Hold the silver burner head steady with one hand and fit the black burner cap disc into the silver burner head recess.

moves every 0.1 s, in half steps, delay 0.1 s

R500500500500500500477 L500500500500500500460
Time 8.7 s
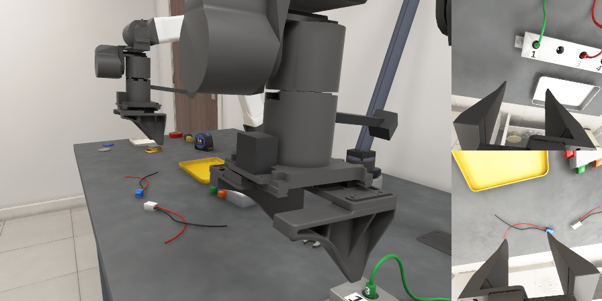C514 R456542447501600499545498411075 L523543317499600502546502411075

R490500521500494502500 L500500500500500500460
R473502553501484506500 L500500500500500500460
R455514589503470506500 L500500500500500500460
R440532625504460502500 L500500500500500500472
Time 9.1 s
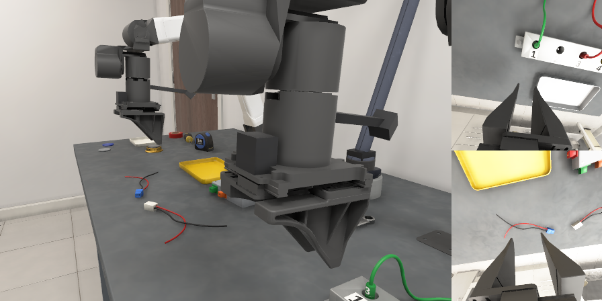C514 R455542448501600499546498411052 L522543317499600502546502411028

R432540644504450500500
R429540652504442500500
R431538654504436500500
R436540657504434500500
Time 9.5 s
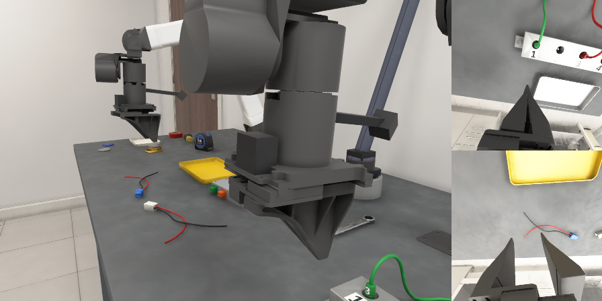C514 R448545466501600500557499418052 L522543317499600502546502411000

R438536659504434500500
R436526663504436504500
R438518665505438506500
R445516666505438506500
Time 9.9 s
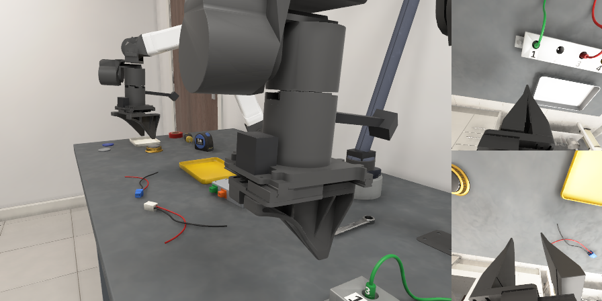C514 R440547491501600500576500435052 L522543317499600502546502411000

R457512665504440502500
R473510666502440498500
R483512665501442494500
R487518664501444492500
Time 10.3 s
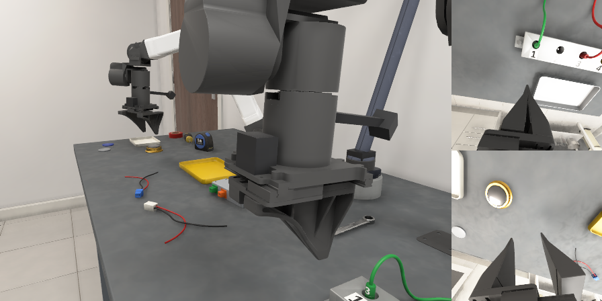C514 R436548515499600501588501452052 L522543317499600502546502411000

R479526653504450496500
R468536636504458500500
R472554601504466500500
R482572564502476496500
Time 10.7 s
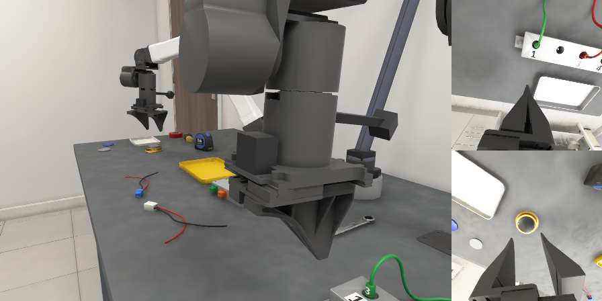C514 R435551537499600501595501468052 L522543317499600502546502411000

R490570535500482496500
hold
hold
R497532508
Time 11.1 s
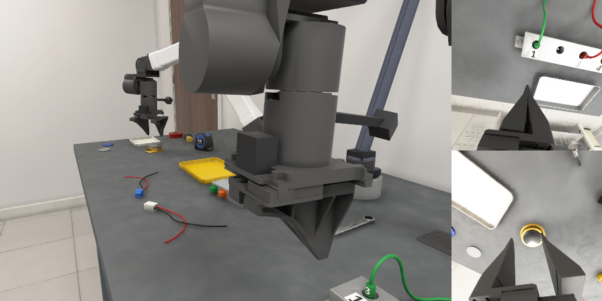C514 R434557542500600501597500475052 L522543317499600502546502411000

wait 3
R504530502499498494500
R512534477493500487500
R519540450486502481500
R522546437484502478500
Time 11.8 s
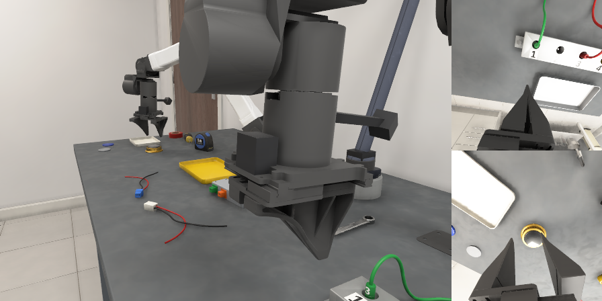C514 R433557542499600501597501476052 L522543317499600502546502411000

R524552435484502478500
R513552446486502483500
R502554464491504491500
R502552478493504495500
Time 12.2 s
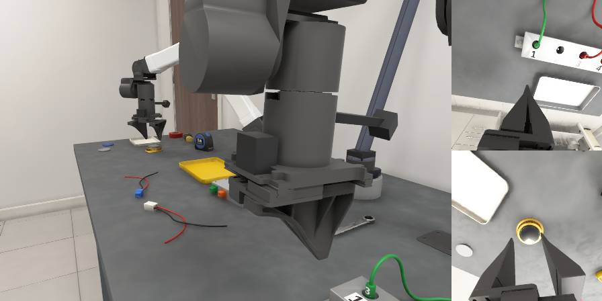C514 R433560536503600498597496477052 L522543317499600502546502411000

R501548486
R497544488
hold
hold
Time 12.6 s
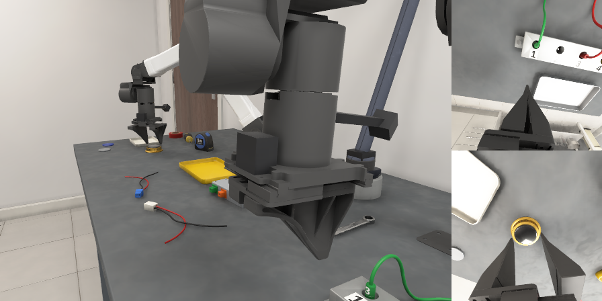C514 R434563535505600496597494476052 L522543317499600502546502411000

hold
hold
hold
R497530488496508498500
R497532490496512498500
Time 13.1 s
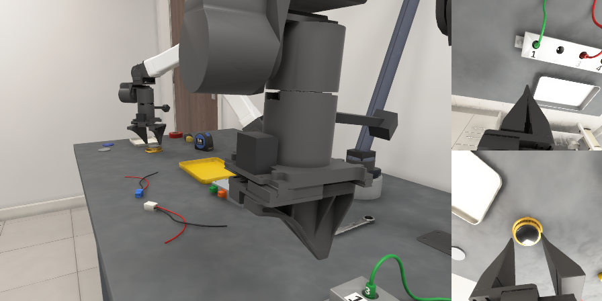C514 R433563535504600497597495476052 L522543317499600502546502411000

R499540488
R501546488495510494500
R501550488495506492500
R503552488
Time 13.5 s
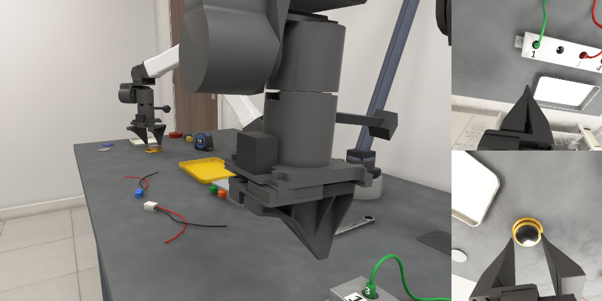C514 R433564535504600497596495472052 L522543317499600502546502411000

hold
hold
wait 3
R499538488495502494490
hold
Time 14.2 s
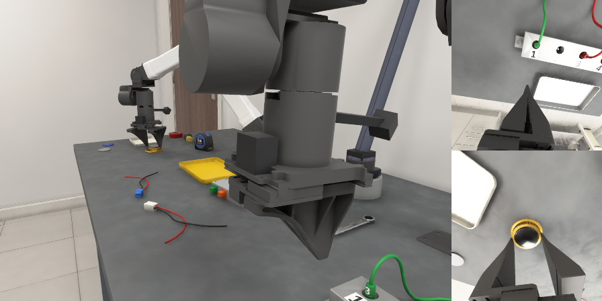C514 R433565535505600496596494472052 L522543317499600502546502411000

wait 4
R497492488496498500500
R496450484498494502500
R510430463498486500500
R521420433498480498500
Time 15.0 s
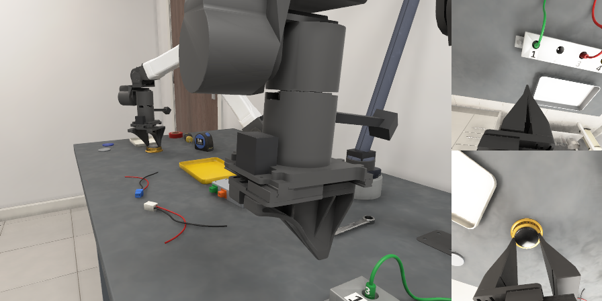C514 R433565535506600496596494472044 L522543317499600502546502411000

R520418397498474504500
R517422368499472510500
R524436345499470510500
R531452336497470506500 L498500504500502502500
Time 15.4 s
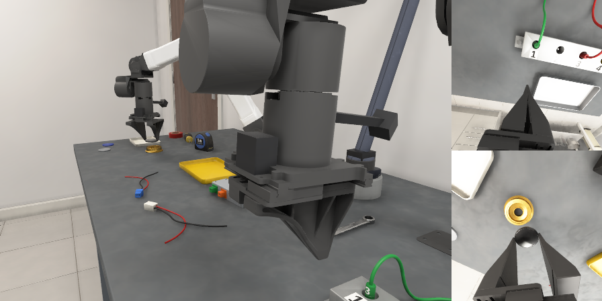C514 R435556522505600497599495484044 L522543317499600502546502411000

R535462336496472504500 L489498527507510507500
R538466339497474506500 L477496555513522513500
R548468344497474506500 L469496588522532516500
R559470349497472506500 L464498616530540517500
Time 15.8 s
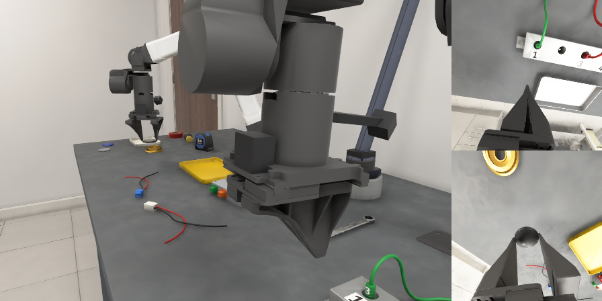C514 R439553497506600498600494502044 L522544319498600504543504410000

R570472354497472508500 L465500630536544514500
R578476361497470508500 L467500634541544510500
R589482368495470507500 L470500636543544508500
R598486375495470507500 L472504640545544503500
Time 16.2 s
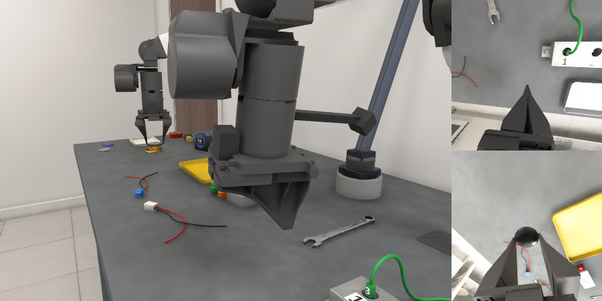C514 R450550475507600499597494522044 L517544336497598518524519405000

R607488385495470507500 L472510644544544500500
R618492391495472507500 L473512650544544498500
R626494399494470505500 L476510655544544498500
R631498406494472505500 L480506661544542498500
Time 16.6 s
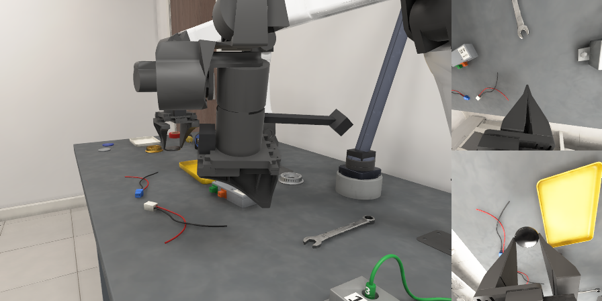C514 R464550460507600500592494539044 L514545353501594533506533406000

R636500414494472505500 L489504664542540496500
R641502421492472503500 L493506666542538494500
R646500433492470503500 L489512668538532496500
R651500446494470501500 L487516668536528496500
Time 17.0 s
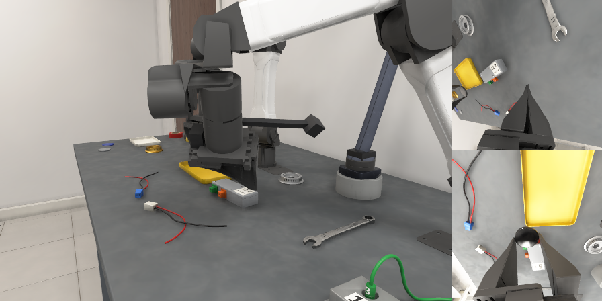C514 R487550445506600501580494560044 L512547378512586549485550415000

R656496474498470500500 L489518668534526497500
R661494504504470498500 L495518667532524495500
R662494532506470497500 L509516664529522489500
R662494552506470497500 L524514660526520481500
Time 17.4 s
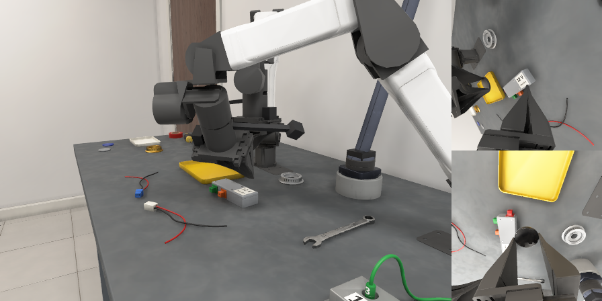C514 R507550439505600502566495575044 L512549398521580556475560424000

R656496567506470497500 L532514660524520479500
R646502573506474499500 L536518657522518482500
R633514565506480499500 L548528650520516484500
R618528554506486499500 L557536641519512488500
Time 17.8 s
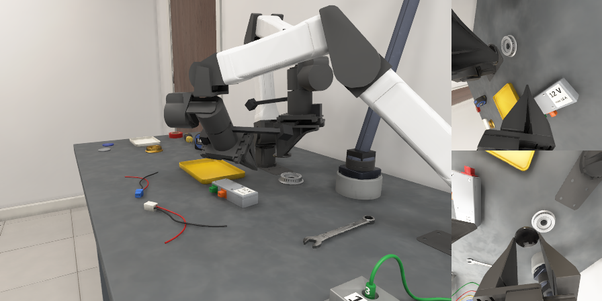C514 R533550444505600503543495590044 L517551423535572561469570435000

R593540541506496501500 L559528623517508494500
R571546527504502500500 L557520603514502501500
R548542513 L548522579508498501500
L530512559505494506500
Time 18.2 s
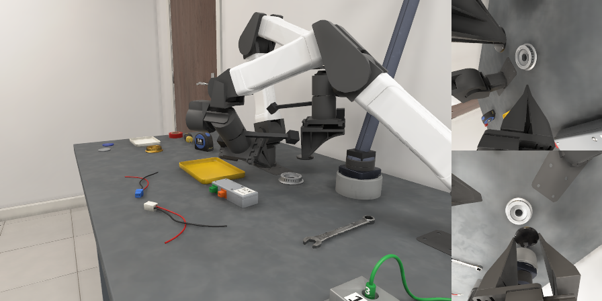C514 R547554451503600507535493593044 L528556440542567561468574441000

L507490546505494512500
hold
L488470519
hold
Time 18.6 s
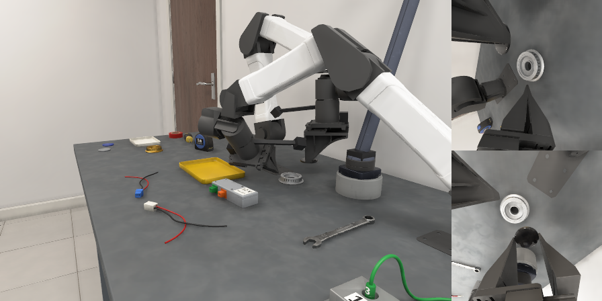C514 R548555451504600505537494593044 L532560445542567561469574441000

hold
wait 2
L498486518508498501500
L501494532512498495500
L502496536513498493500
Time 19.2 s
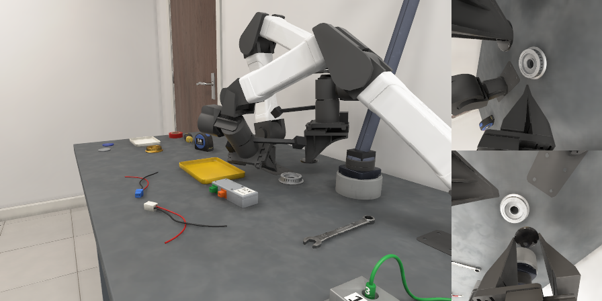C514 R548555451504600505538494592044 L531559446541567562469574441000

L505494534513500491500
L513494525
L518496514508500495500
L515498511
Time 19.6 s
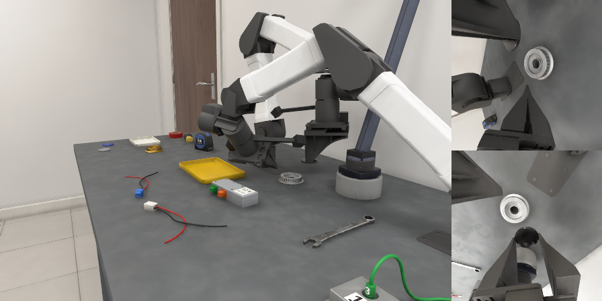C514 R549555451504600505538494592044 L532558448542564565471577443000

hold
hold
hold
hold
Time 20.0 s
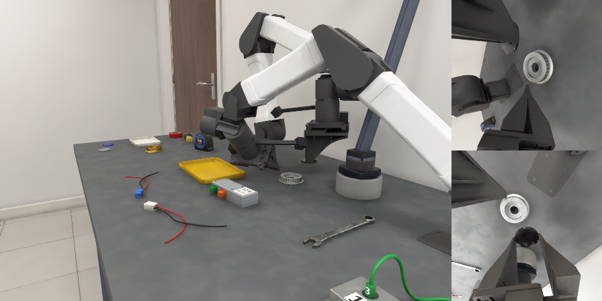C514 R548555451504600505538494592044 L533560448543563565472577443000

L513486513506502501500
L520490516506504499500
L524510516502504496500
L523530512497504490500
L519538506497502488500
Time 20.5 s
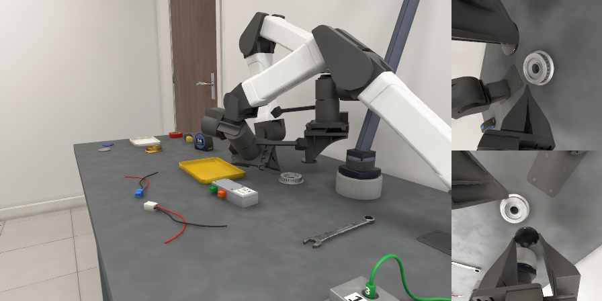C514 R548555451504600505538494592044 L534560449543563565472578444000

L514544501495500486500
L508546497493500489500
L505544493489502493500
L503548490488502497500
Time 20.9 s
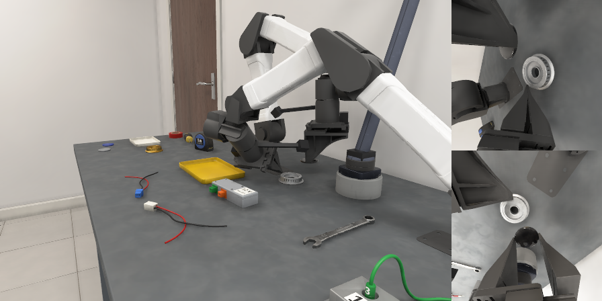C514 R548555451504600505538494592044 L536562450546563563472577443000

L503558486484502500500
L503560486
L503560486
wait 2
L497516494494500503500
L492480503503500508500
L487472509507500511500
L481474514510500515500
L479474514510500517500
L481480514510500515500
L485500510505500512500
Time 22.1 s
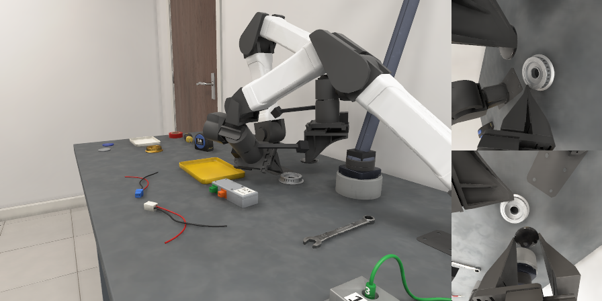C514 R548555451504600505538494592044 L536562450546562564473578444000

L490520505501500506500
L496530500496500502500
L501536494492500499500
L503548488488500499500
L503558486486500499500
L502560484484500500500
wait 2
R476516496498490500500
R447522489494480501500
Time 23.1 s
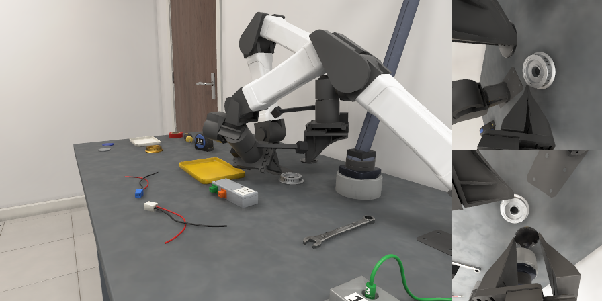C514 R548555451504600505538494592044 L535563451545562564472578444000

R433532489494474501500
R433532491494472501500
R453536489496472502500
R469542489500476502500
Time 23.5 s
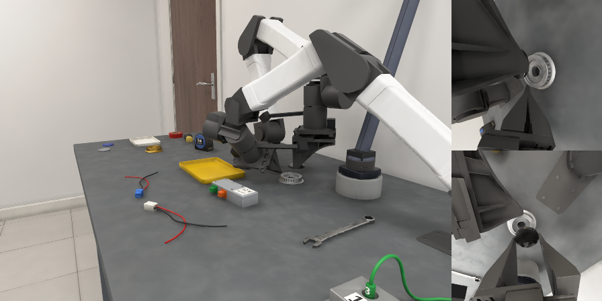C514 R540559452503600507532493594044 L535563451545562564472578444000

R479538490
R485532491498488502500
R491524491
hold
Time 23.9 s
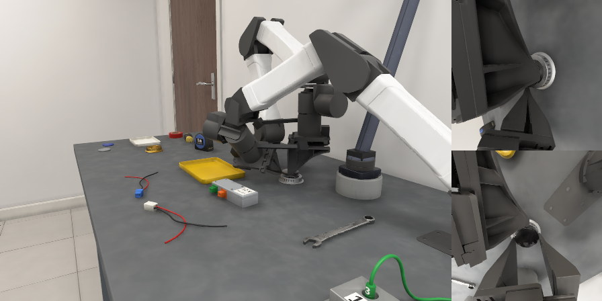C514 R537564452502600508525492596044 L535563451545562564472578444000

hold
hold
hold
hold
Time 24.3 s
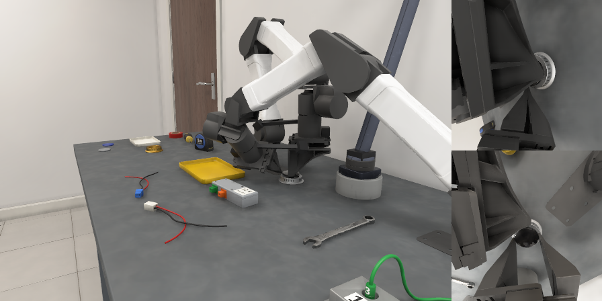C514 R537564451502600507524493597044 L535563451545562564472578444000

R503508490496508500500
R510506483494518499500
R510510483496520498500
R507512489500518502500
R496508498505514506500
R487502507507510509497
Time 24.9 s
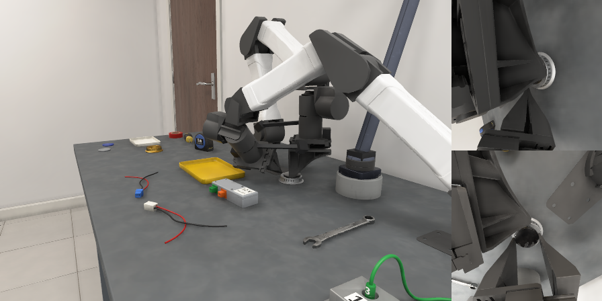C514 R538565450503600507528493596044 L535563451545562564472578444000

R481498512507508511500
R479498514509506513500
R480498516
R483498514
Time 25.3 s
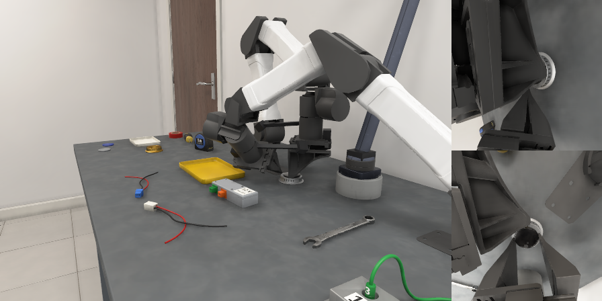C514 R537565451500600507531493595044 L535563451545562564472578444000

hold
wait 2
R492498505504502504507
R500496498500500500500
R502496496
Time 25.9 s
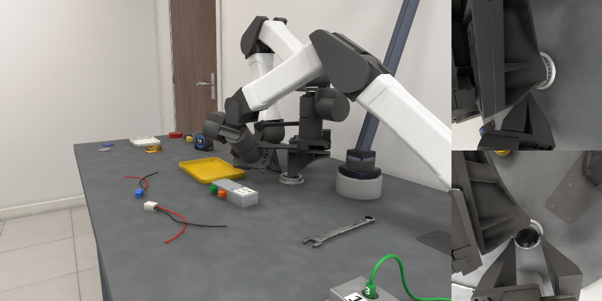C514 R537565451500600508531492595051 L535563451545562564472578444000

R501496494498500500500
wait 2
R499474494498500500500 L503558486486502499500
R502452496496502498500 L503554486
R508432499 L501530492492500499500
R517416506495502494500 L500506498498500500500
R522408522 L492490497
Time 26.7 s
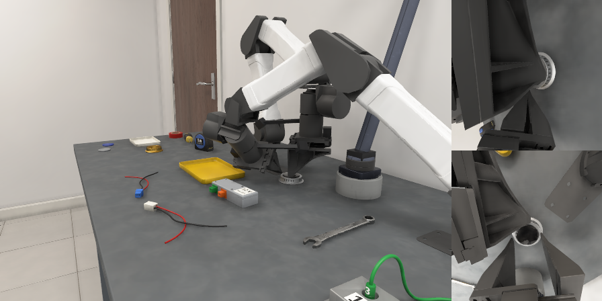C514 R538563451500600508531492595051 L535563451545562564472578444000

R526408540504502498500 L483476496496500500500
R530412553 L474454487498500498500
R530420559 L465436475502500498500
R523440552 L459438450500500496500
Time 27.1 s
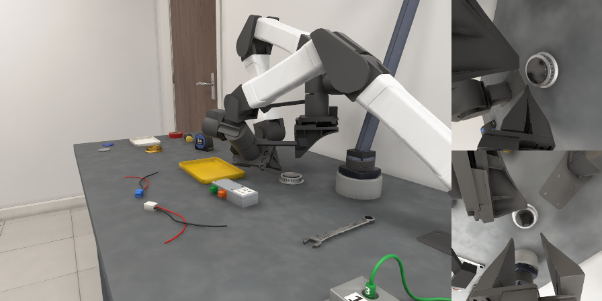C514 R541552450503600504529496596051 L534561451545562564472578444000

L450450427496500496500
L432466429501500506500
L422482444506502517500
L436498462506504519500
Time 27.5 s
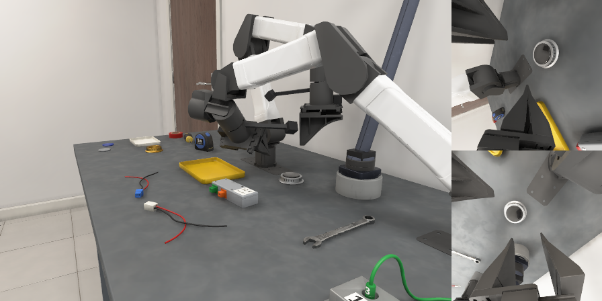C514 R544545456502600506529494595051 L526550446541562567470578446000

L458510478504506516500
L480518486
hold
L501526492494504499500
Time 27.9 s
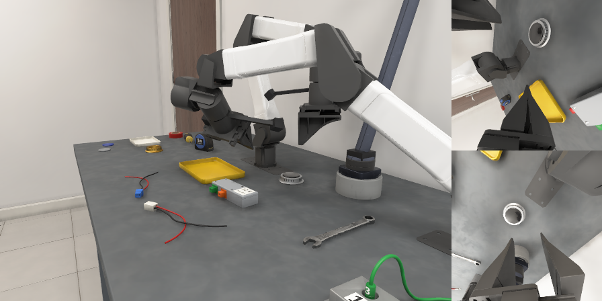C514 R544544457501600507531493595051 L516545441535562570461578451000

hold
L503528492
hold
R505486506500502496524 L503528492492502497540
L503528494492500497540
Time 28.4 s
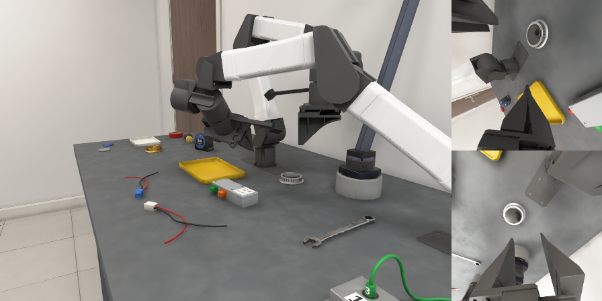C514 R544544457501600507531493595051 L515545441535562570460578451000

L503528494492500497540
L501526494493500495540
L501526494493500495540
L501526494493500495540
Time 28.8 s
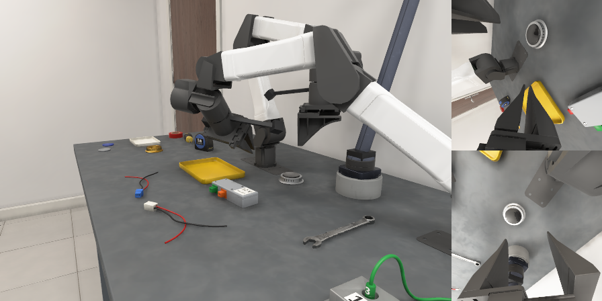C514 R544544457501600508531493595075 L515545441534562570459577451019

L503526494493502495535
hold
hold
hold
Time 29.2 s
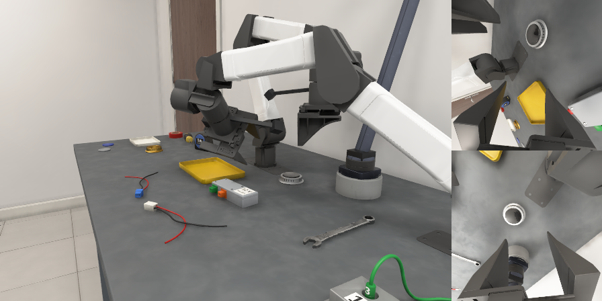C514 R544544457501600508531493595075 L515545441534563570459577451075

hold
L502524496494500497500
R507488505
hold
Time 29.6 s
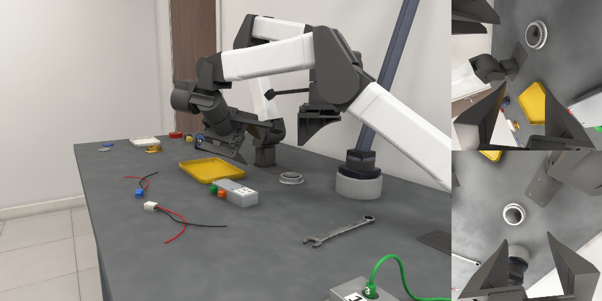C514 R544544457501600508531493595075 L515545441535563570460577451075

hold
hold
hold
hold
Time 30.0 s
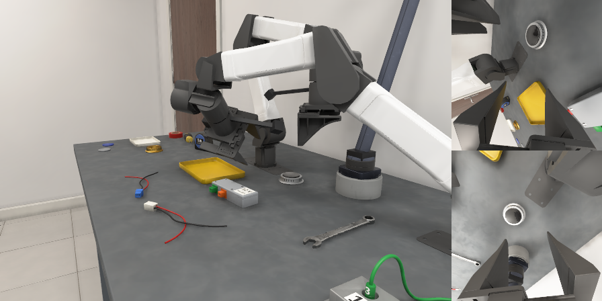C514 R544544457501600508531493595075 L516545441535563570460577451075

done
